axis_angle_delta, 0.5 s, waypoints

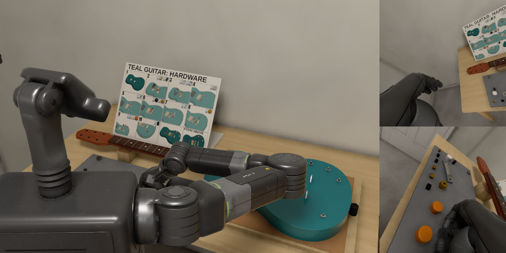R 411 -124 -4, 0 0 -100, 62 79 0, 9, tips 17 29 107, 18 62 108, 6 44 74, -10 41 66, -21 39 60. L 389 270 460, 1 -1 -100, -100 0 -1, 96, tips 15 12 123, 21 -106 124, 4 -106 125, -13 -107 122, -28 -104 102. Base. Camera -529 -263 817, 86 2 -51, 1 -100 -2

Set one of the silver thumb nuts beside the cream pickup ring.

right position: 0.0 -0.1 1.1; rotation: -0.81 0.57 -0.08 0.2; gripper: 0.0; thumb: 0.1 0.6 -0.2; index: 0.1 -0.5 -0.2; middle: 0.0 0.0 -0.5; ring: 0.0 0.0 -0.5; little: 0.1 0.1 -0.4
left position: 0.0 0.0 0.0
base: 0.0 0.0 0.0
